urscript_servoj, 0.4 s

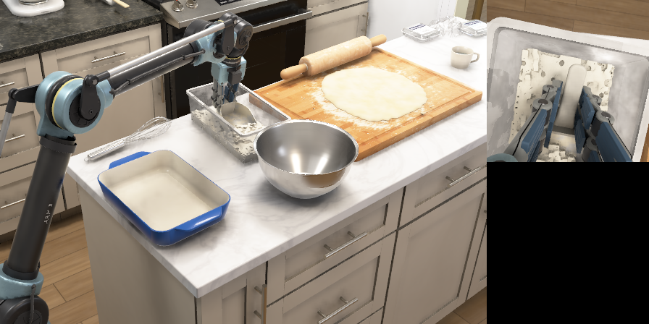R joints 31 29 90 14 85 109, 980 -369 69, 19 15 -97, 63 -77 0, 23. Camera -743 -671 1005, 83 12 -55, 14 -99 1
servoj([0.5452, 0.5095, 1.5665, 0.2360, 1.4782, 1.8990])
rq_move(205)

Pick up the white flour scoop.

servoj([0.5377, 0.5134, 1.5815, 0.1011, 1.5352, 1.8760])
rq_move(255)
